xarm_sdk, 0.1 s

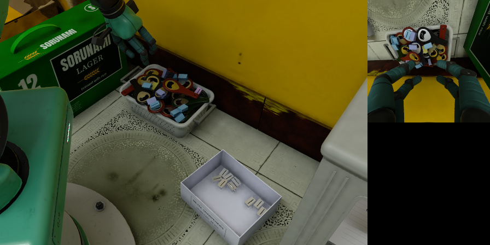R 287 496 224, 33 13 -93, -63 77 -11, 42, tips 18 -34 147, 18 24 147, -18 24 147, -18 -24 147. Camera 297 -282 801, 9 66 -75, 99 -13 0
arm.set_servo_cartesian([286.7, 495.8, 224.2, -173.0, 19.9, -138.5])
arm.set_gripper_position(281)
arm.move_thumb(18.4, -33.9, 146.6)
arm.move_index(18.4, 23.8, 146.7)
arm.move_middle(-18.4, 23.8, 146.7)
arm.move_ring(-18.4, -23.8, 146.7)

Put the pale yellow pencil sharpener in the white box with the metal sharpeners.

arm.set_servo_cartesian([313.2, 500.9, 188.2, -173.0, 19.9, -130.5])
arm.set_gripper_position(169)
arm.move_thumb(18.4, -21.8, 146.5)
arm.move_index(18.4, 18.8, 146.7)
arm.move_middle(-18.4, 18.8, 146.7)
arm.move_ring(-18.4, -18.8, 146.7)
